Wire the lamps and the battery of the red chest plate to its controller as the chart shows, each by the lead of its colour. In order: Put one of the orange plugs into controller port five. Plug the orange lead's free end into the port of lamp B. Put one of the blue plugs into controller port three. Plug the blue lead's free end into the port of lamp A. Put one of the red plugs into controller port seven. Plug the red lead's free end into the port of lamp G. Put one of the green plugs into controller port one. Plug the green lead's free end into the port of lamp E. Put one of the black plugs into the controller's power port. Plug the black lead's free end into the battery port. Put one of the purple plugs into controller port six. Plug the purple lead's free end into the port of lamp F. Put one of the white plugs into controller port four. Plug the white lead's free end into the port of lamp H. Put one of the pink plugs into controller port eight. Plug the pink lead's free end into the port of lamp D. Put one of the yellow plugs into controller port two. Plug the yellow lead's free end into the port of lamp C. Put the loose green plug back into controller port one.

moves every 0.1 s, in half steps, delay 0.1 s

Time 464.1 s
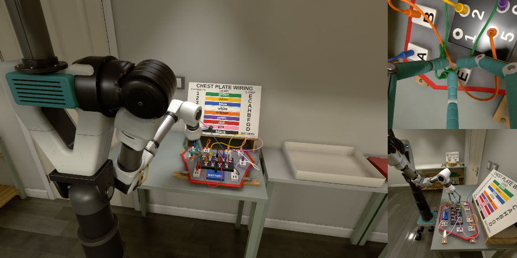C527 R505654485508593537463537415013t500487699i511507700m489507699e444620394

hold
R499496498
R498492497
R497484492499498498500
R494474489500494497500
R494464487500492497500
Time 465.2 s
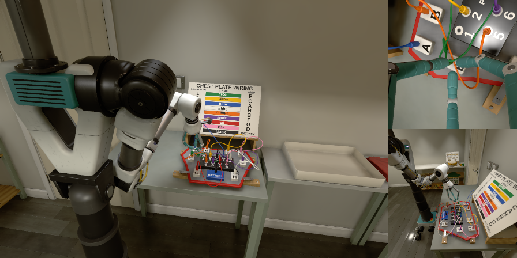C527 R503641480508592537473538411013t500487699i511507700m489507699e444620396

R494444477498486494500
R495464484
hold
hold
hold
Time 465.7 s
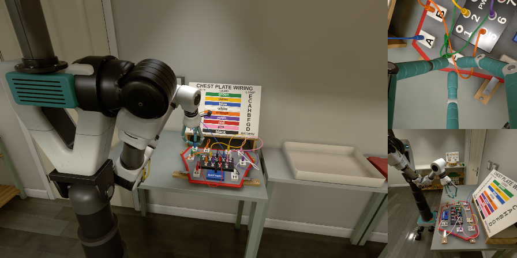C527 R503634477508593537480538410013t500487699i511507700m489507699e446620398

hold
R499498498501482494500
R499498498500462484500
R499498498502434470500e557532462
R500496497502414460500
R500496497503398452500e600544433
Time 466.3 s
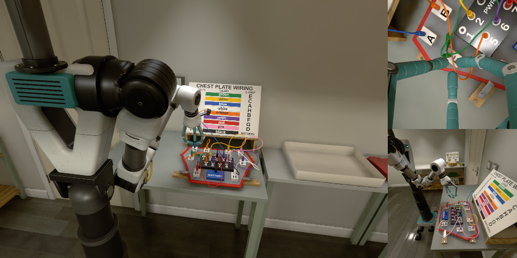C527 R503634477508592539503539408013t500487699i511507700m489507699e452624393

R499496498502390448500
R499498498501388443500e624532424
R499496498499388442500
R499496498498388440500e638516429
R499496498498390440500
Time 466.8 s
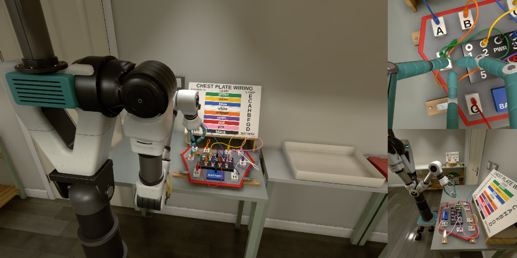C527 R504634478511588546576523439013t500487699i511507700m489507699e476630379

R499498498495390440500e648494446
R500496500493390439500
R498496501489390438500
R498496501486390437500e653458480
R498494501486392437500
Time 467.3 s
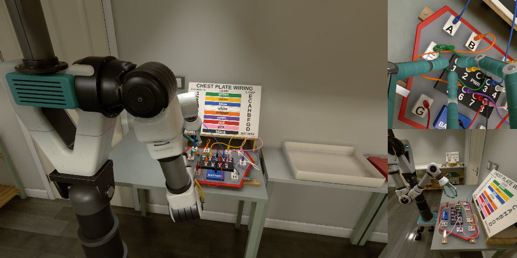C527 R504633479511586550598482509013t500487699i511507700m489507699e505627371

R500496500486392437500
R500496500485392440500
R500496500485396443500
R501492502482412455500
R504492505478434469500
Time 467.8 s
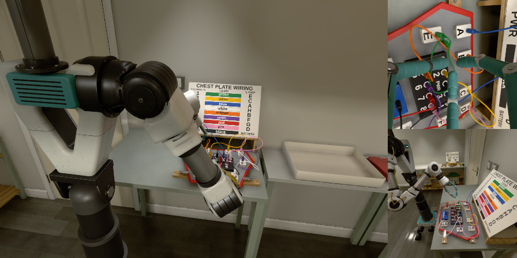C527 R505633479511586550552452571013t500487699i511507700m489507699e530614372

R505488509472458484500
R506488513468478498500e529466574
R507486515465490505500e525462583
R507486515462498507500e530452583
R508486514462500507500e534444581
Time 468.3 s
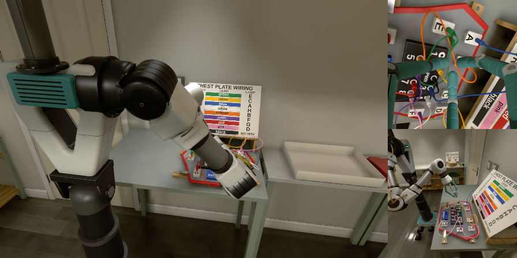C527 R506632480507594534529465589013t500487699i511507700m489507699e537607386

R507486512465500507500e531442575
R506486511469500507500e527448560
R505488506477500506500e521458545
R502490503485500504500e514472527
hold
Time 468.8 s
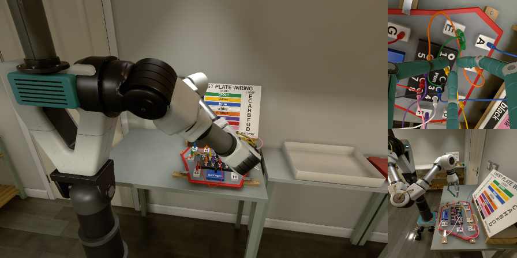C527 R508630482503599513530486594013t500487699i511507700m489507699e541597398

hold
hold
hold
Rt500497499
Rt500498499
Rt500497500
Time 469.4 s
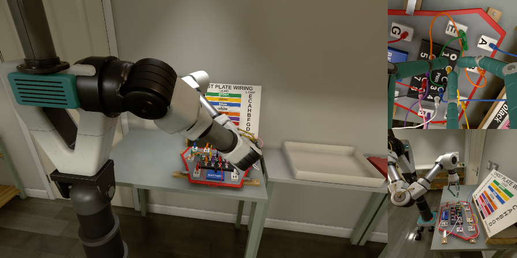C527 R508630482503599511530488595015t500485699i511507700m489507699e542597399

Rt500495500
hold
Rt500495500
Rt500495501
Rt500494501
Rt500495500
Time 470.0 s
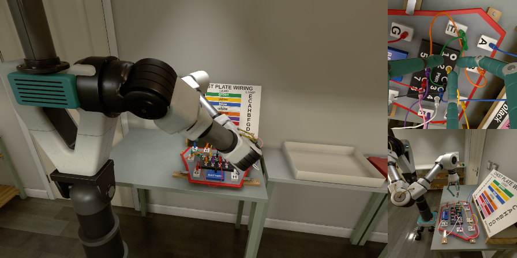C527 R508630482503599511530488595020t500477699i511507700m489507699e542597399

Rt500496500
Rt500495500
hold
Rt500497500
hold
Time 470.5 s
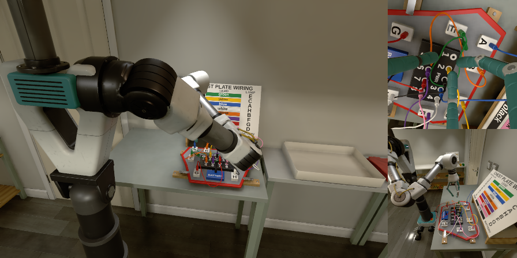C527 R508630482503599511530488595025t500469699i511507700m489507699e542597399

R497498500500498500500
R497498500499484498500e526472497
R496500501499464496500e550442499
R494500502498436491500e574406500
R493502501497410490500e579388503
R492504499496394488500e564402503
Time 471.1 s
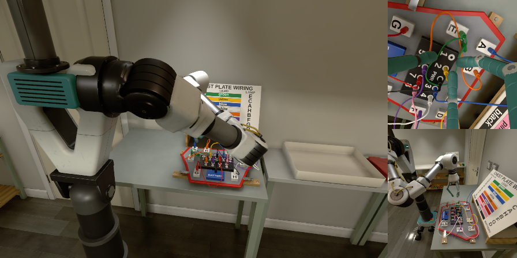C527 R507630482503599511508489599026t500469699i511507700m489507699e550585400

R492506499496386488500
R492506499496382488500
R491506502496382488500
R491506505496380488500
R492510509493380491500
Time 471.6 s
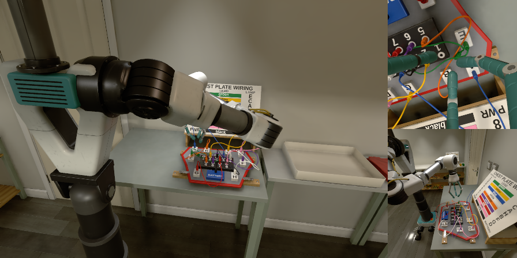C527 R506632483503599511436494576026t500469699i511507700m489507699e555576402

R493514513490380490500
R492518516487380493500
R494520518485380494500
R492520519485380497500
R492522519484382500500
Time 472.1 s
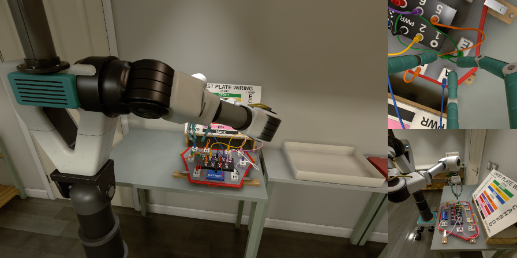C527 R505636485502600504400502505026t500469699i511507700m489507699e554573407

R492522519486388501500
R495528522483406504500
R495536522480428503500
R495542522481456502500
R495546519484476500500
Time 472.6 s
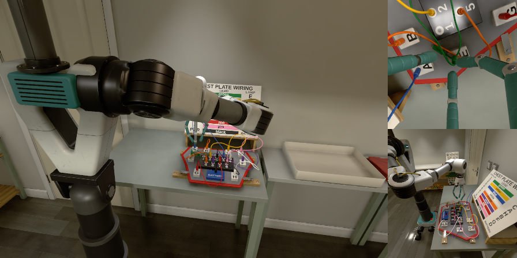C527 R504642489500600493418496442026t500469699i511507700m489507699e549573416

R496544511489490499500
R498542504
R497540500
R499538498
R499532498
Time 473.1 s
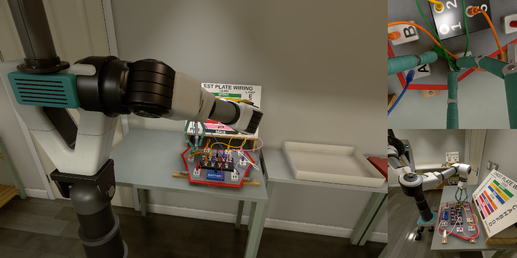C527 R504651491501599486422492437026t500469699i511507700m489507699e545576419

R497524500
R496514498
R498506497
hold
hold
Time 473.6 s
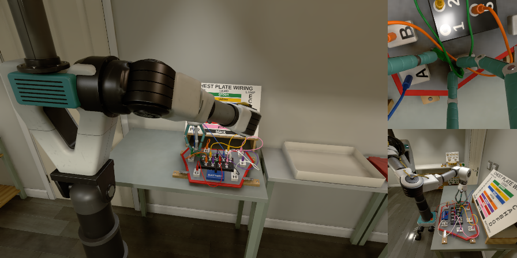C527 R504655491501599486422492437026t500469699i511507700m489507699e544577419

hold
R497500500
R497504500
R496510498
R498514497
R498518497
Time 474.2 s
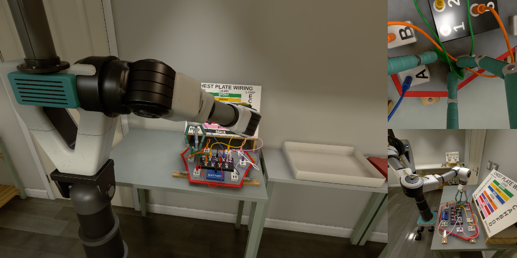C527 R504656491501599486422492437026t500469699i511507700m489507699e544578419

R499518498
R499516498
R498512497
hold
hold
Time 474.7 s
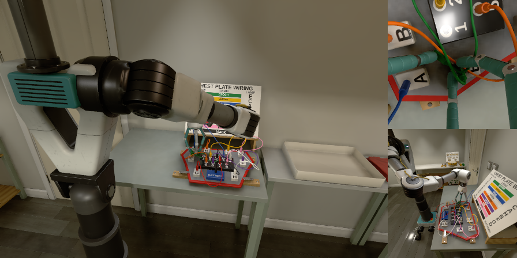C527 R504660491501599486422492437026t500469699i511507700m489507699e543579418

hold
R497498500
hold
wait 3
Ri497498500m503498500
hold
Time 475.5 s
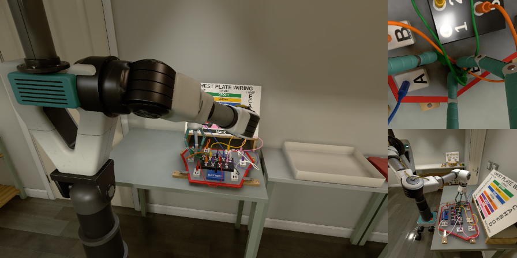C527 R504660491501599486422492437026t500469699i511507700m489507699e543579418

Ri497498500
Ri496498500m503498500
Rm503498500
hold
hold
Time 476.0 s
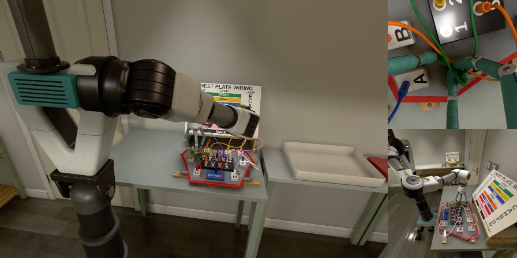C527 R504660491501599486422492437018t500469699i507504700m493504700e543579418

hold
hold
R498496497505500496500
R499494496509500493500
R499490496517500486500
R499486496525498483500
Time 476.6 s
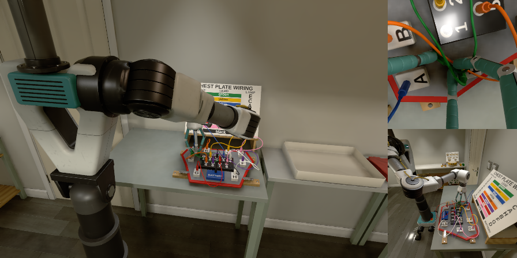C527 R504660491505599490422497437018t500469699i507504700m493504700e544579417

R499486496528498480500
R500486497529498479500
R502490496529498479500
R500492497529498479500
R500492497526498482500
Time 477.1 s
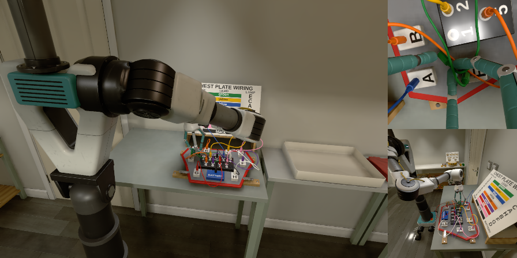C527 R506658492518598510424520438018t500469699i507504700m493503700e547580412

R500492497522498485500
hold
R498496497506500495500
hold
R497498500
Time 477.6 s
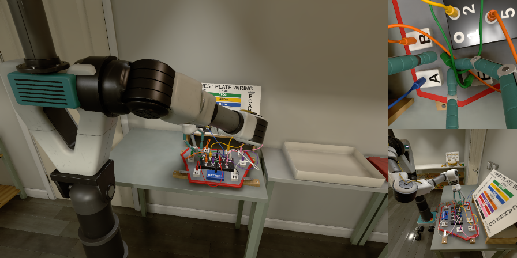C527 R506657492524595519426531440018t500469699i507504700m493503700e548581410

hold
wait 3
Rt500502501i497498498m504498498
hold
Rt500502501i496498498
Rt500502501i494498498m505499498
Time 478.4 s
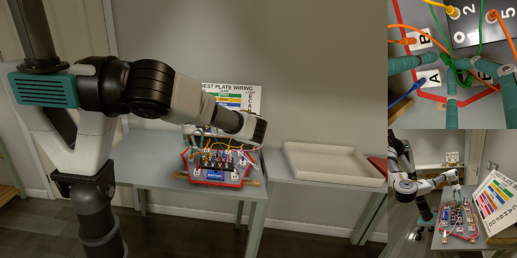C527 R506657492525595519426531440016t500471700i506502699m494502699e548581410

Rt500502501i492499497m507499497
Rt500503501m508499497
Rt500504500i491500497m509500497
Rt500505500m509501497
Rt500505499
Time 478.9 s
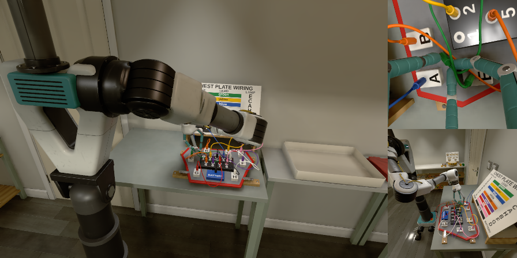C527 R506657492525595519426531440012t500476701i506503699m494503699e548581410

Rt500505500
Rt500505499i492500497m508500497
Rt500504500
Rt500505499
hold
hold
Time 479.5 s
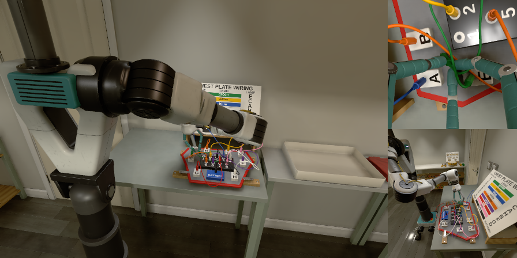C527 R506657492525595519426531440006t500486700i506504699m494504698e548581410

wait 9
Rt500504500i499499501m501499501
Ri498498501m502498501
Rt500504500i498497501
Rt500505500m502499500
Rt500505499i497498498m502500499
Rt500506498i498499498
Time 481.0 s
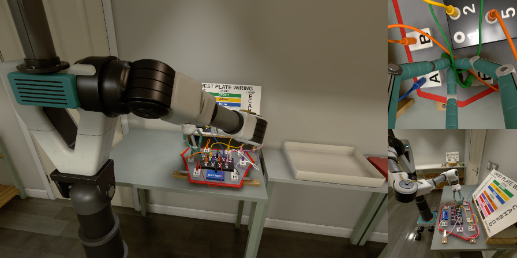C527 R506657492525595519426531440003t500491701i506503701m494503700e548581410

Rt500507498i499500499m502501499
Rt500507498i498499499m502500499
hold
Rt500505498i497496498m503497498
Rt500504498i497494498m503495498
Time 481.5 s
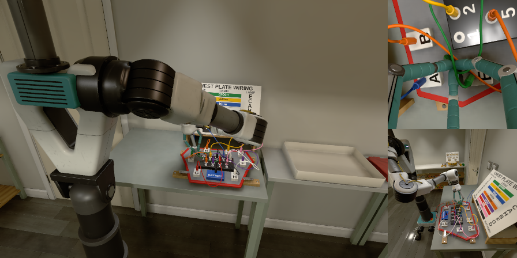C527 R506657492525595519426531440002t500494700i506505700m494505700e548581410

hold
hold
hold
R499492498498500501500
R499484498
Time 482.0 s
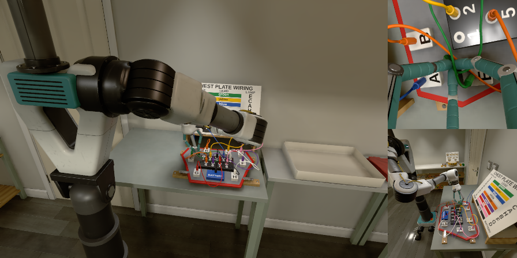C527 R506657492525595518426531440002t500493699i507504700m494504699e548581410

R499474498497500505500
R499468498495500507500
R500462500493500511500
R503458500490500513500
R506454501488500517500
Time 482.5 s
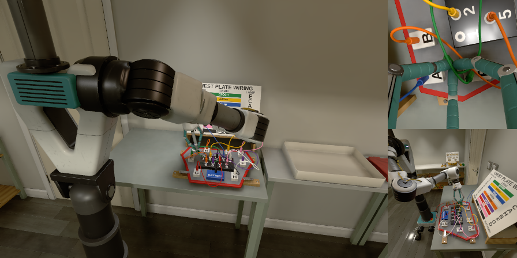C527 R506651492520597515425525439002t500493699i507504700m494504699e549578410

R508452501485500520500
R507458499485500520500
R507466499487500516500
R504476499
hold
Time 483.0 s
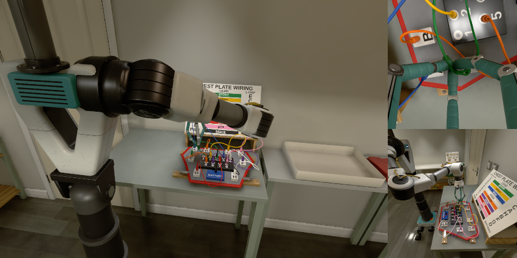C527 R508645492508599506423511437002t500493699i507504700m494504699e552574411

hold
R498494497
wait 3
R502496499497500502500
R509498498492500506500
R517498499486500511500
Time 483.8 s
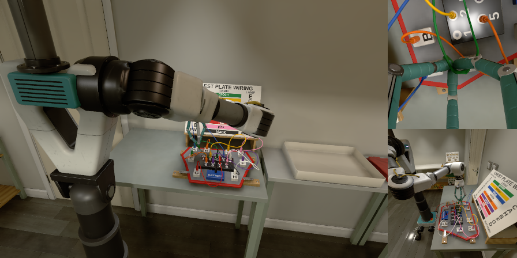C527 R508644492507600505423509437002t500493699i507504700m494504699e552573411

R524500498480500513500
R529500498477500516500
R530500496475500517500
R530500496474500518500
R530500496474500518500
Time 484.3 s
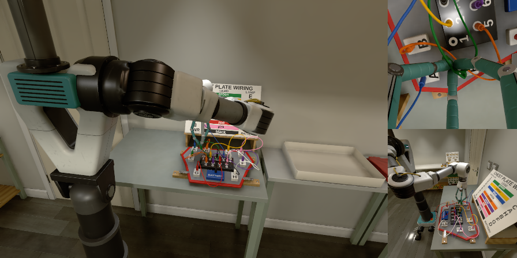C527 R512645491497600491423492437002t500493699i507504700m493504699e551571413

R529500498474502518500
R529502495475502517500
R525502496478502515500
R519500495483500511500e487492523
hold
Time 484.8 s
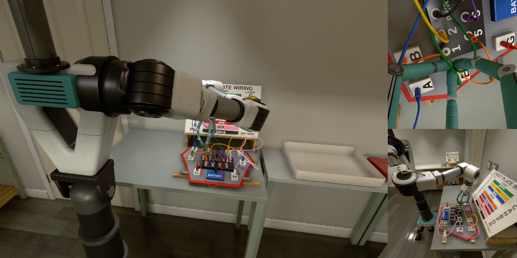C527 R517646489485596474424472441002t500494699i507504700m493503700e548570418

R506496498
R500498497498500501500
hold
hold
R499496498
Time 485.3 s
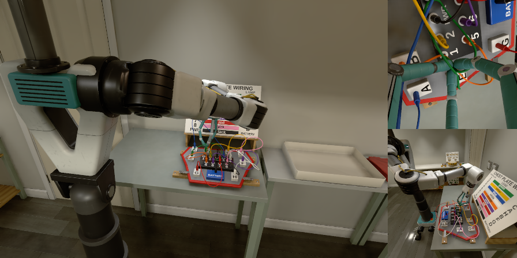C527 R519646489483594471425469442002t500494699i507504700m493503699e548570419

R499494498
R498486497
R498476497
R498470497
R499468498
R499474498
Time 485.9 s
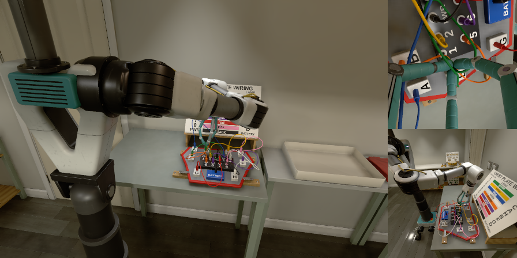C527 R518643489483594471425469442002t500494699i507504700m493503699e549568419

hold
hold
hold
hold
R500502497
R502510499498500501500
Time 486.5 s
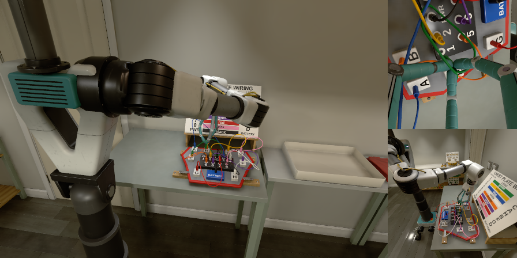C527 R519640489483594471425469442002t500494699i507504700m493503699e549568419

R502520499495500504500
R502528499
R496532498495500504500
R492532496
R486528496
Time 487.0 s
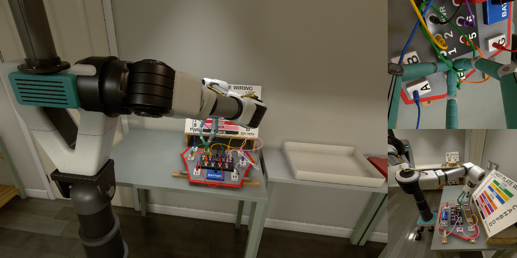C527 R519645489481593469426466443002t500494699i507504700m493503699e547570420

R486526496
R486522496
R488518494
R488512494503500498500
R491508495505500496500
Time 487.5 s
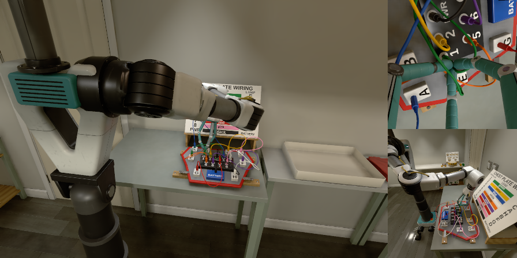C527 R517651488481593468426465443002t500494699i507504700m493503699e546572420

R492504493512500493500
R494504492518500488500
R495502491524500486500
R494502489528500483500t500500501i498499500m501500501
R497502490528500483500t500499501i497498499m502500500
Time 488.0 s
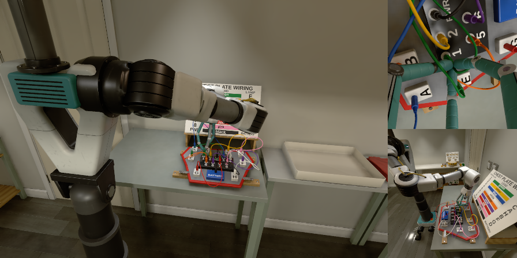C527 R516652488487597478424476440002t500494699i507504700m493503699e550573414

R495504491526500484500i495497498m503500500
R495504491524500486500m505500499
R494504492523500487500t500501500i494497498m506499499
R494506492520500489500t500502499
R495506494514500492500
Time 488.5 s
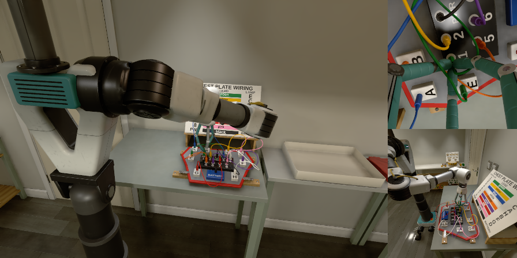C527 R516652488497600495422495437003t500492700i507503700m493504700e554573407

R496506495509500495500
hold
hold
hold
hold
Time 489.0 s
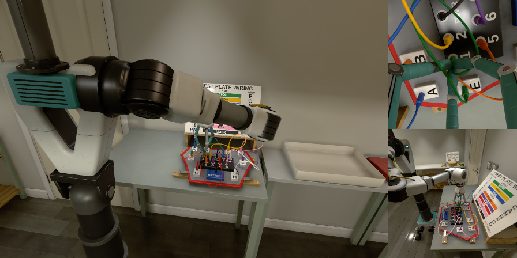C527 R516653488500600501422500437003t500493700i507503700m493504700e555573405

R499504496
R499506496
R499510493
R499512493
R498514494
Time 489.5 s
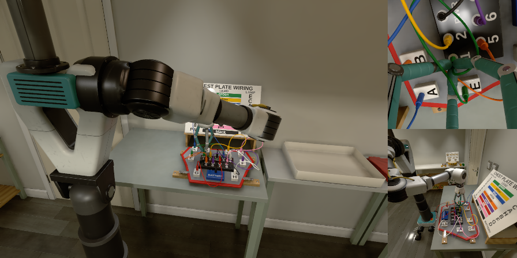C527 R516653488500600501422500437003t500493700i507503699m493504700e555573405

R499516496t500501500
R499518496t500502500m504499499
R499518496t500503499
R498520494t500505499i496499499
R499520493
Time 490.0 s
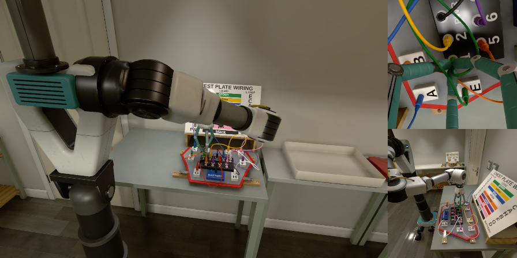C527 R516654488500600501422500437003t500493700i507503699m493504700e555574404

R499516496t500505499m505499499
hold
R498510494
R499508496
R499504496
R499502496
hold
R499502496
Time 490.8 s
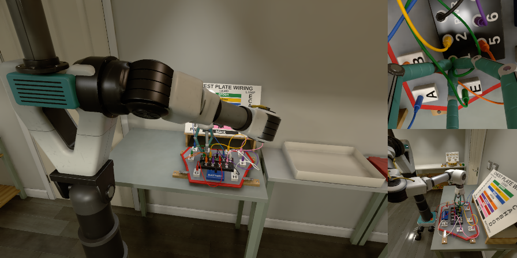C527 R516655488500600501422500437003t500493700i507504700m493505700e555574404

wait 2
Rt500494499i503503500m497501499
Rt500487499i509506500m491505499
Rt500479499i515510499m484508498
Rt500482500i517510500m479512499
Rt500488500i516509500m487508500
